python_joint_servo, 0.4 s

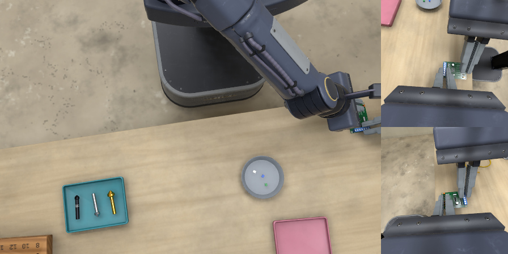R joints -29 53 4 86 35 32 93, 472 202 23, 2 71 -70, 100 -2 1, 5. L joints 5 36 -12 82 23 68 65, 523 220 22, 0 -56 -83, -100 1 0, 7. Torso joints 422. Camera 592 -191 777, -17 3 -99, 15 99 1
right.servo_j([-0.510, 0.922, 0.063, 1.493, 0.615, 0.563, 1.626])
right.gripper.move(0.005)
left.servo_j([0.084, 0.633, -0.217, 1.432, 0.397, 1.185, 1.131])
left.gripper.move(0.007)
torso.move(0.422)

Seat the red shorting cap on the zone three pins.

right.servo_j([-0.511, 0.921, 0.062, 1.491, 0.614, 0.566, 1.627])
right.gripper.move(0.020)
left.servo_j([0.084, 0.634, -0.217, 1.432, 0.397, 1.183, 1.130])
left.gripper.move(0.000)
